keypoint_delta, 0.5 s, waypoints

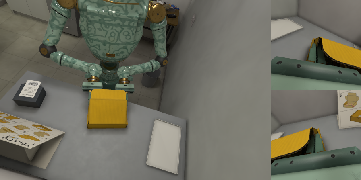R -106 789 418, 3 25 -97, -100 7 -2, 2. L 92 791 433, 11 25 -96, -99 -7 -13, 2. Base. Camera 901, 16 82 56, 98 -19 0

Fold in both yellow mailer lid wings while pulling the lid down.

R499517506504486498495486497 L500515505496487496505487497 B500500500
